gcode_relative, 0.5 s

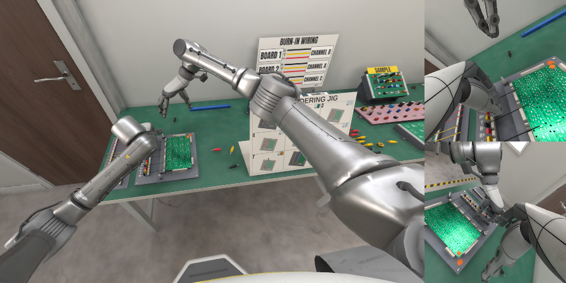R 725 55 148, -1 0 -100, -26 97 0, 104, tips 9 -10 133, 25 112 135, 6 113 135, -11 113 131. L 658 172 32, 5 -11 -99, -99 -12 -4, 0, tips 19 -45 121, 20 -55 123, 7 -47 76, -11 -44 67. Base. Camera 135 -11 596, 65 -10 -75, -15 -99 0

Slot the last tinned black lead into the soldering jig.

T1 G91 G1 X-0.3 Y0.2 Z0.3
T2 G91 G1 X3.5 Y-5.1 Z-2.9 A0.3 B0.3 C0.7 S0.0
